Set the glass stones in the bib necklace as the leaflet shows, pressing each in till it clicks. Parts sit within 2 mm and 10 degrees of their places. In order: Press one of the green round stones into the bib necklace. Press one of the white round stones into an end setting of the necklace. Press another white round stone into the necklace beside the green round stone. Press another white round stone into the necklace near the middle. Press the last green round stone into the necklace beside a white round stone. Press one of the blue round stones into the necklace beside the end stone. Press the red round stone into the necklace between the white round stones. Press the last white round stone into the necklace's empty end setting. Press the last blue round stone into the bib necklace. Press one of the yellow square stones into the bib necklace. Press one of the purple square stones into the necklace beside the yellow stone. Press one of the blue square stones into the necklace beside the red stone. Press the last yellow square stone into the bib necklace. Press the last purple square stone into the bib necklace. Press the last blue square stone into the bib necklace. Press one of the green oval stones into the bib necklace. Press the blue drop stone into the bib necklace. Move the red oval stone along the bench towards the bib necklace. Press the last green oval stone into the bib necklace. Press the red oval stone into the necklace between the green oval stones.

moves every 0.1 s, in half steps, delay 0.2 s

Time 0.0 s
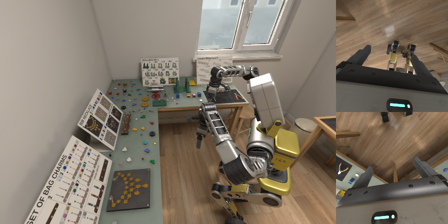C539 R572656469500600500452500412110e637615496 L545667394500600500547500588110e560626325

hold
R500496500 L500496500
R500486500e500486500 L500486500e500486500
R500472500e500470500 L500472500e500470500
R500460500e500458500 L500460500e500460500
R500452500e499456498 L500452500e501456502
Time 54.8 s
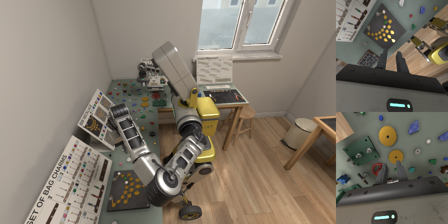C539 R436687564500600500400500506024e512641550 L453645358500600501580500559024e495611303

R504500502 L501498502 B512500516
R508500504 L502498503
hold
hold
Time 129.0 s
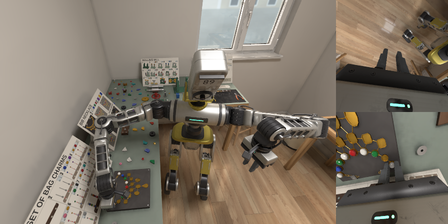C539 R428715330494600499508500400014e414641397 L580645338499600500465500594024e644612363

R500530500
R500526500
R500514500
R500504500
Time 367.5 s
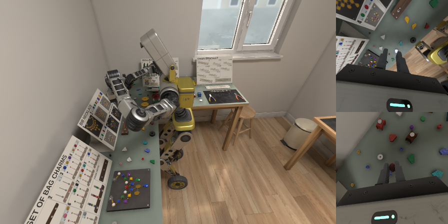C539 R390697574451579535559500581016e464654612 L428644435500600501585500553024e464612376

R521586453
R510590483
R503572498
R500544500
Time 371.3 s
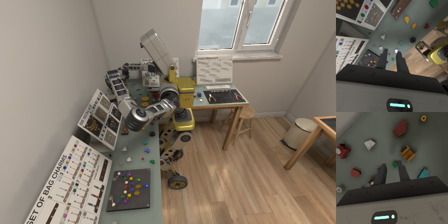C539 R373709636468594510530500595029e459653610 L428644435500600501585500553024e464612376

R505544504501498502500
R501540502
R500526500
R500512500
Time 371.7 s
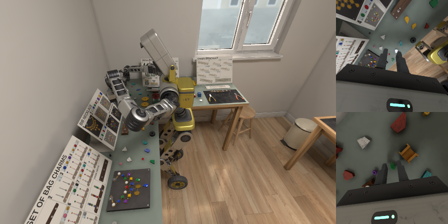C539 R374717637467594510530500596026e459655609 L428644435500600501585500553024e464612376

R501504502
hold
hold
R500500500502500499481
hold
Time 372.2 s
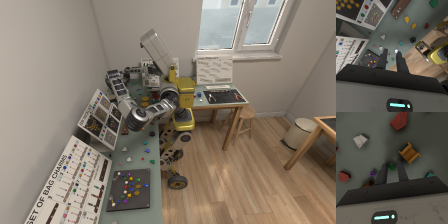C539 R373720637467594510529500596026e459656609 L428644435500600501585500553024e464612376

hold
hold
R500494500
R500486500
R506476498
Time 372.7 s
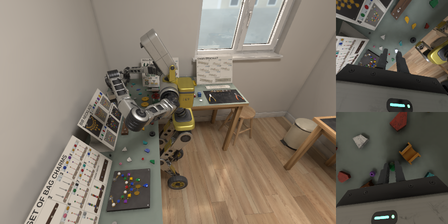C539 R373720637467594511529499596016e459656608 L428644435500600501585500553024e464612376

R514468492
R523468488
R530476483
R532472482
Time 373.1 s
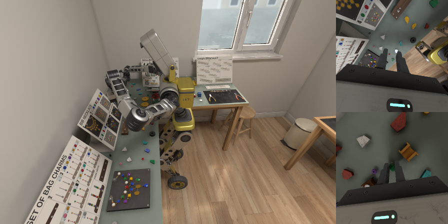C539 R375715636467594511530499596016e462654611 L428644435500600501585500553024e464612376

R528458485
R521432485
R511402485497500500500
R503398463497502500500
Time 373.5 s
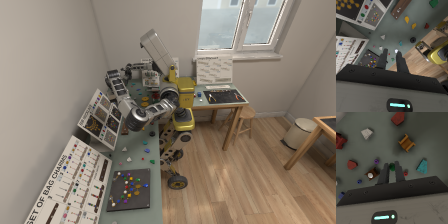C539 R381708633467594511530499596016e470650615 L428644435500600501585500553024e464612376

R498422425499506498500
R498456394502510499500
R499482378500512500500
R505498373500512500500
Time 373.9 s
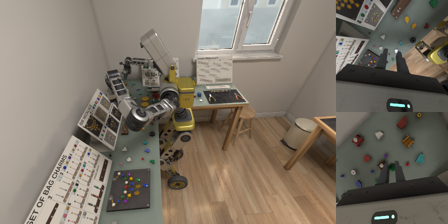C539 R383689624467594511532500595016e472645617 L428644435500600501585500553024e464612376

R513502373499512498500e472506488
R521502374499514498500
R528500377499514498500
R534502382499512498500
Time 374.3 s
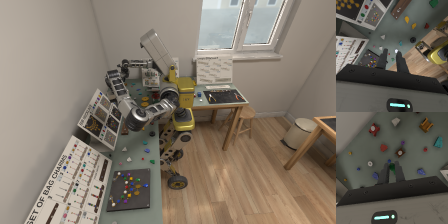C539 R384687598469594514540499592016e468646615 L428644435500600501585500553024e464612376

R538500392500512500500
R535500411500512500500
R528500433
R517500458497504500500
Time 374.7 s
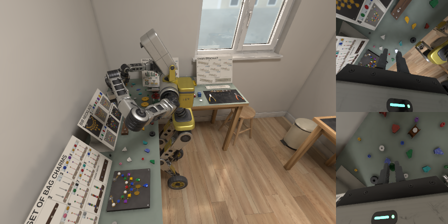C539 R391687573470594517548499588016e460650611 L428644435500600501585500553024e464612376

R507500483
hold
hold
hold
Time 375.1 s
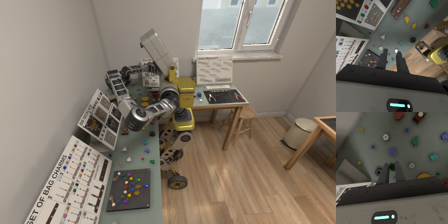C539 R395687563471594518552500586016e456651608 L428644435500600501585500553024e464612376

hold
B497500499
B490500497
B479500494
B468500490
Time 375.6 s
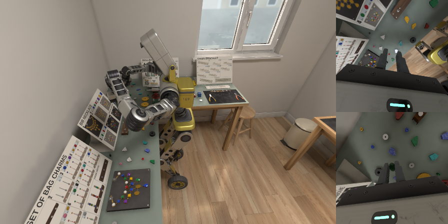C539 R396687564471594517552500586016e456651608 L429645435500600501585499553024e464612376

B458501487
B450501484
B443501482
B437501480
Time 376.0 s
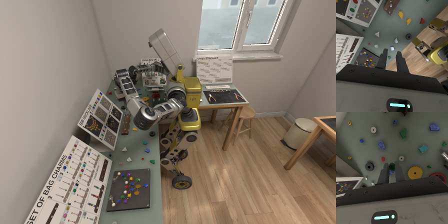C539 R412687568472594518554500584016e472651610 L441644438500600501587499550024e474612378

B433501479
B432501479
B432501479
B433501479
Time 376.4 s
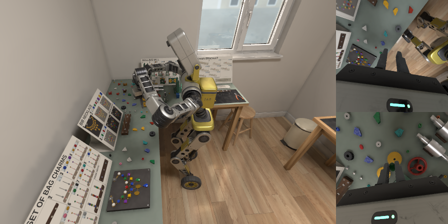C539 R444687574473594520559500581016e505651612 L466644443500600501589500545024e493612380

B436501480
B442501482
B449501484
B457501486
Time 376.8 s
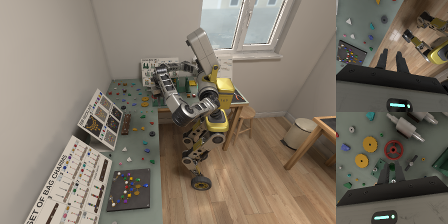C539 R478687578474594522564500577016e541651613 L491644446500600501592500539024e515612382

B466501489
B476500493
B488500496
B497500501
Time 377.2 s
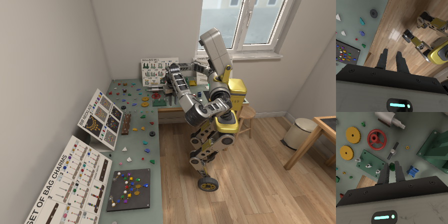C539 R498687580474594523567500574016e565651612 L507644447500600501593500536024e529612382

B501500509
B500500518
B500500528
R499500498 L502500499 B499500538
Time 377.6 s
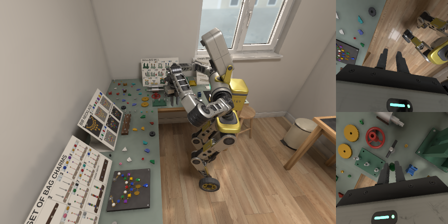C539 R498687578475594522566500575016e567651611 L508644446500600501593500537024e533612382

R498500497 B499500547
L500500497 B499500554
B500500561
B500500567
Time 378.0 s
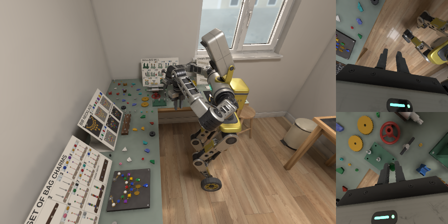C539 R488687565472594519556500583016e554651607 L514644435500600501588500548024e544612375

R499500498 B500500573
B500500577
B500500581
B500500582
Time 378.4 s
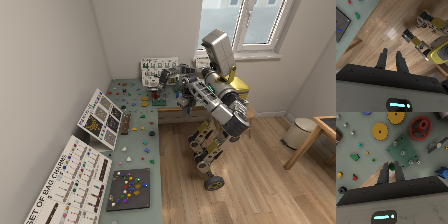C539 R475687541469594513539500592016e532651596 L527644418500600501576500565024e567612366

B500500583
R500500500 B500500583
B500500581
B500500578
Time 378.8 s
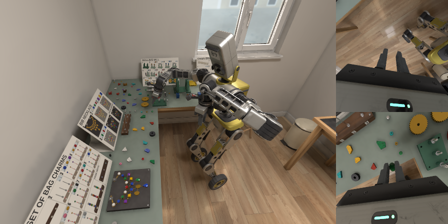C539 R465687509467594505515500599016e507651576 L545644403500600501558500581024e597612362

B500500574
B500500569
B500500563
B500500556
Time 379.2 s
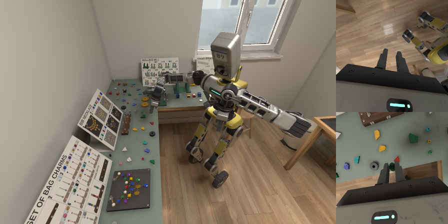C539 R464687478466594497492500600016e489652552 L566644392500600501539500592024e626612365

R500500503 B500500548
B500500540
B500500531
L498500501 B500500521
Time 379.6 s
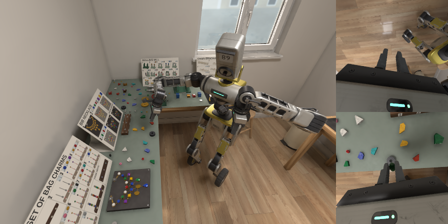C539 R467687456467594492477500597016e480651532 L581644388499600501523500597024e647612371

B500500511
R500500503 B503500502
B511500496
B522500491
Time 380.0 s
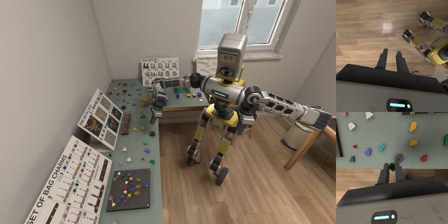C539 R469687449468594490471500596016e477651524 L587644387499600500518500598024e654612374

R498502497 B534499488
B545499484
B554499481
B561499478
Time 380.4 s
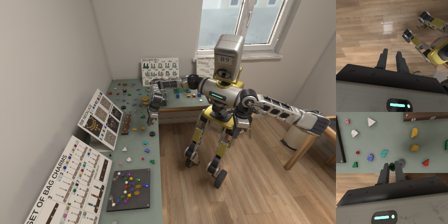C539 R461687445467594491474500597016e473651521 L577644380499600500521500598024e646612367

L497500500 B565499477
R498502501 L497500500 B567499476
B566498476
B564498476
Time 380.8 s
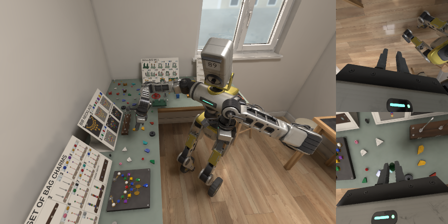C539 R441687435467594493480500598016e458651510 L552644362500600501527500596024e622612346

B560499478
B553499481
R502498499 B545499484
B534500487
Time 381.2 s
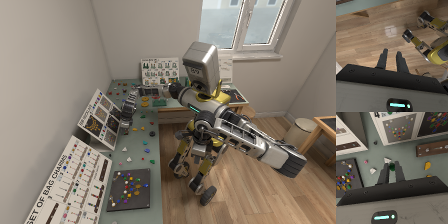C539 R420687426467594496487500599016e442651500 L526644345500600501534499594024e594612324

B523500491
B511500496
hold
hold
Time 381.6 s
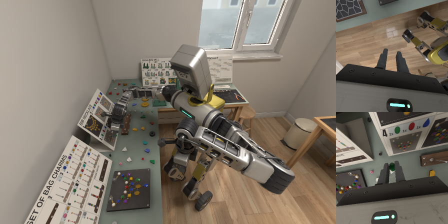C539 R409687422466594497490500600016e433651494 L513645338500600501537499593024e577612312

hold
hold
hold
hold
R515504480
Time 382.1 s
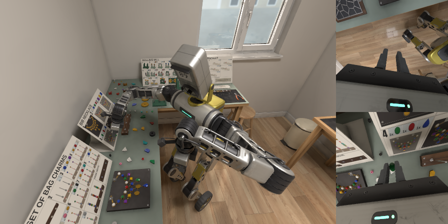C539 R410687422466594497490500600016e432651494 L513644338500600501537500593024e577612312

R532508455
R552512428
R568516410e480502406
R578518403e480476399
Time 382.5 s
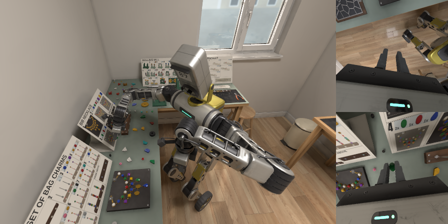C539 R414688416466594497491500600016e431653489 L513644338500600501537500593024e577612312

R583516406e487470396
R586516411e496472395
R585518410e506470388
R573516403e518480384
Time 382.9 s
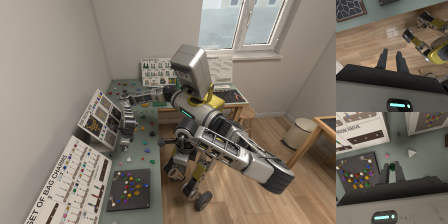C539 R431692396466594497491500600016e427651468 L513644338500600501537500593024e576612312

R563514396e531494382
R553512388
R544512383
R537514380498500501500
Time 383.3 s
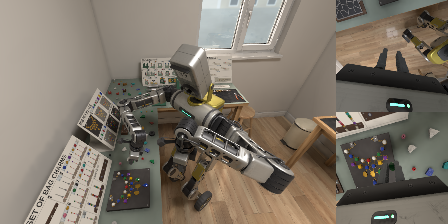C539 R446695375466594497491499600016e431647444 L513644338500600500537500593024e577612312

R532520384
R525538401
R520558424
R510562459
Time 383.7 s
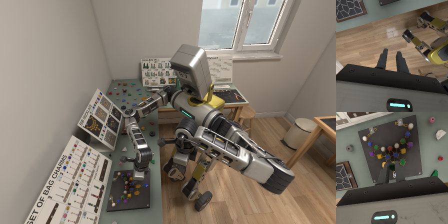C539 R454699350466594498491499600016e444647421 L513644338500600500537500593024e576612312

R502552486
R499530498
R498512501
hold
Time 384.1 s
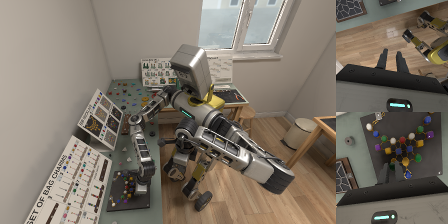C539 R456710343466594497491500600016e453652413 L513644338500600501537500593024e577612312

hold
R492500506
R485500510502502499500
R487500507
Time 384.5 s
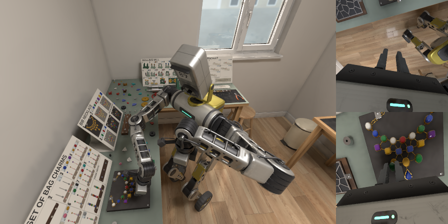C539 R455711343466594497491500600016e453653413 L513644338500600501537500593024e577612312

R496500501500502500500
R500500500
hold
hold
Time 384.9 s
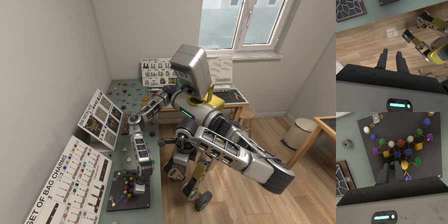C539 R453711344466594497492500600016e452653414 L513644338500600501537500593024e577612312

R500506500
R500512500
R500512500
R500510500
R502512499
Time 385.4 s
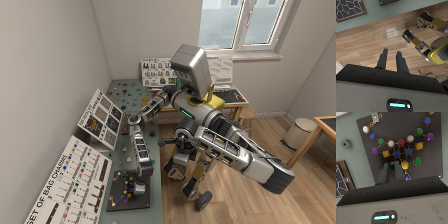C539 R454712344466594498492500600016e452653414 L513644338500600501537500593024e577612312

R502518499
R500524500
R498530501
R498530501
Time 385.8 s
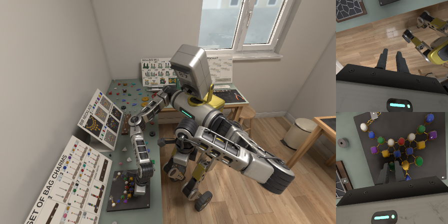C539 R454715344466594497492500600016e453655414 L513644338500600501537500593024e577612312

R498528501
R498516501
R498504501
R498500501
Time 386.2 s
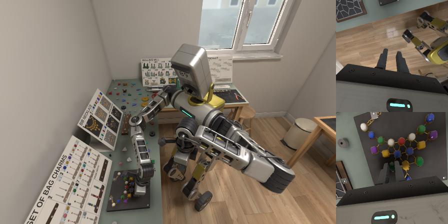C539 R454715344465594497492500600016e453655414 L513644338499600500537500593024e577612312

hold
hold
hold
R500500500500500500510
